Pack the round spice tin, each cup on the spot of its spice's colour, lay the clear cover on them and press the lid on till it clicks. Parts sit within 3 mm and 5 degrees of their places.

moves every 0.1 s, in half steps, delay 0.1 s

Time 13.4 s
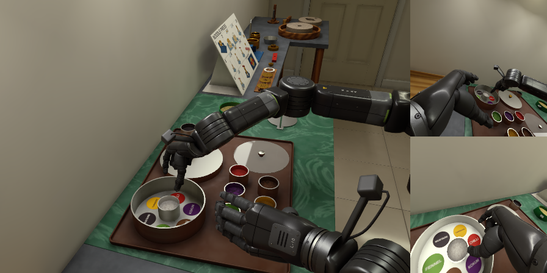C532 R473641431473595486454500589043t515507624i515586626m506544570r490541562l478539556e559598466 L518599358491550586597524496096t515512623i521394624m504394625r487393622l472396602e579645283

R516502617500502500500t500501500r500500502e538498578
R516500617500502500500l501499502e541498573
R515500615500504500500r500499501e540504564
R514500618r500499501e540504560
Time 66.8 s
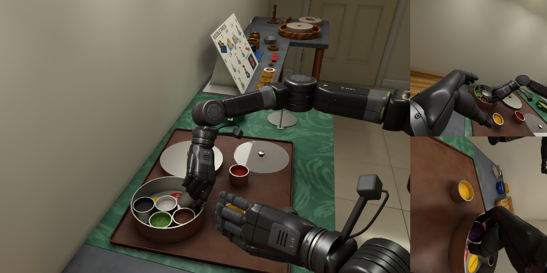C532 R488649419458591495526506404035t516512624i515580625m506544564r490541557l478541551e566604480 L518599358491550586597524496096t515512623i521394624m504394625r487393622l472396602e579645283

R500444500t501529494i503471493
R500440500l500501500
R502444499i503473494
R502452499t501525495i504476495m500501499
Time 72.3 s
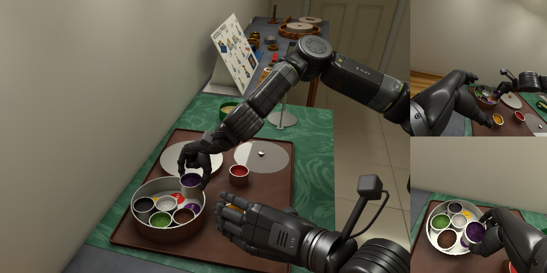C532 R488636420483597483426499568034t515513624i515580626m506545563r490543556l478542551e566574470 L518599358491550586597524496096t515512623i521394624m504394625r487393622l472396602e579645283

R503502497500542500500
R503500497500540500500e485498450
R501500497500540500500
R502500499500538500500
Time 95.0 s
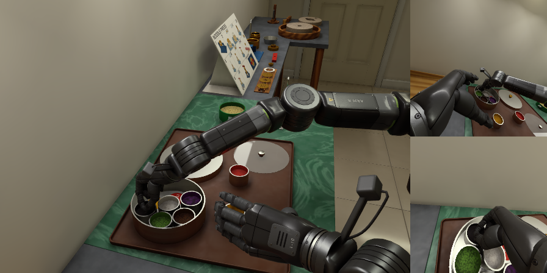C532 R457651411479595478429500570000t516543621i517552622m507544572r490540564l479539557e555595441 L518599358491550586597524496096t515512623i521394624m504394625r487393622l472396602e579645283

Rt499489504i498509504m500500503r500500503l500500503
Rm500500502r500500502
R503492501m500500501r500500501
R503474501
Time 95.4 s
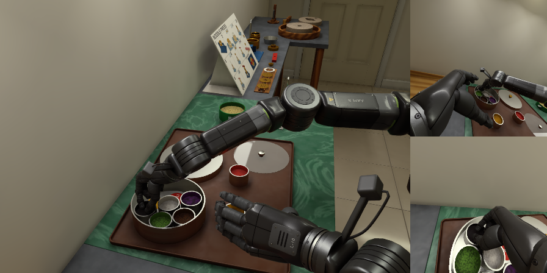C532 R457651411479595478429500570002t515535624i516559625m507544573r490540565l479539559e555595441 L518599358491550586597524496096t515512623i521394624m504394625r487393622l472396602e579645283

R503460501500496500500
R505462502504488501500
R508474499509476501500
R512480498513468502500
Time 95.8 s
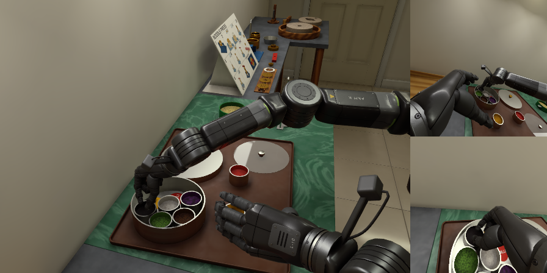C532 R457646411480596479427499568005t515532625i515560626m507544574r490540566l479539559e555592442 L518599358491550586597524496096t515512623i521394624m504394625r487393622l472396602e579645283

R516484497515462501500
R522488496515460501500
R523492494515460501500e509484537
R525494493514460504500e509482537
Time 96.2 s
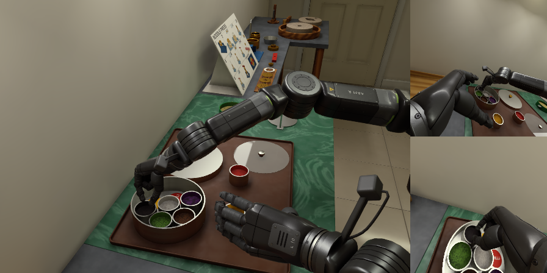C532 R460643410483597484413493549005t515532625i515560626m507544574r490540566l479539559e556589449 L518599358491550586597524496096t515512623i521394624m504394625r487393622l472396602e579645283

R525498493516460503500
R525498493515460501500
R525500493515460501500
R525498493515462501500
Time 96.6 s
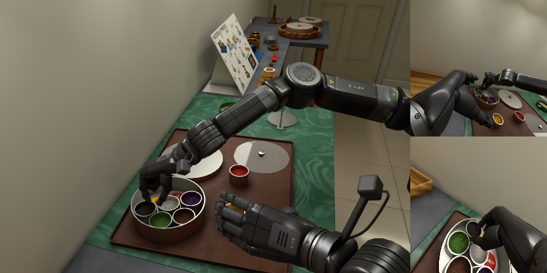C532 R464643408485598490403488523005t515532625i515560626m507544574r490540566l479539559e558586456 L518599358491550586597524496096t515512623i521394624m504394625r487393622l472396602e579645283

R525498493515462501500
R525498493515460501500
R525498493513460502500
R527498493513460502500e507494521
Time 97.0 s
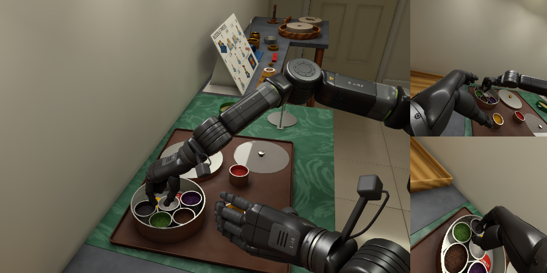C532 R468643407487599497401486496005t515532625i515560626m507544574r490540566l479539559e559586461 L518599358491550586597524496096t515512623i521394624m504394625r487393622l472396602e579645283

R525498493515460501500
R525498493515460501500
R526498491515460501500
R527498493515460501500
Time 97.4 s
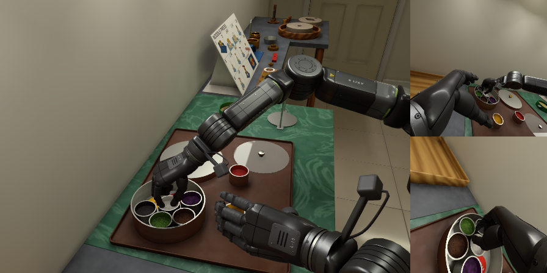C532 R473643406486599503406487469005t515532625i515560626m507544574r490540566l479539559e561585465 L518599358491550586597524496096t515512623i521394624m504394625r487393622l472396602e579645283

R527500493516460503500
R526500495515462501500
R525500493515460501500e503504509
R525502493515460501500e503504508
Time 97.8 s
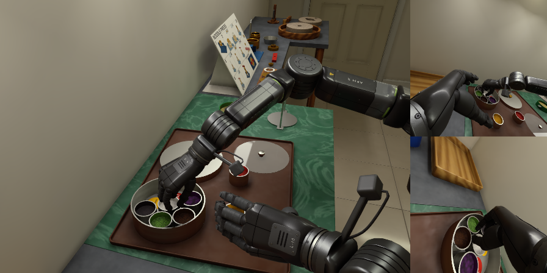C532 R477643404483598509418491444005t515532625i515560626m507544574r490540566l479539559e562586468 L518599358491550586597524496096t515512623i521394624m504394625r487393622l472396602e579645283

R523506494516460503500e503506508
R520510495513464502500
R516512497511468500500
R510516499508478499500
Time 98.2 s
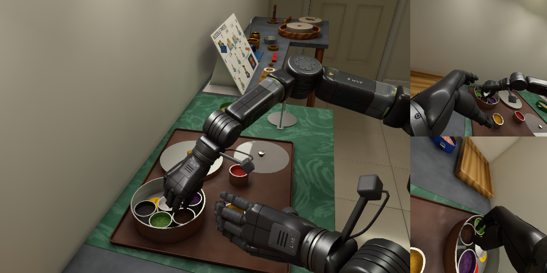C532 R481644403479597514435497424005t515532625i515560626m507544574r490540566l479539559e562587469 L518599358491550586597524496096t515512623i521394624m504394625r487393622l472396602e579645283

R504516501506488500500
hold
R503502501
hold
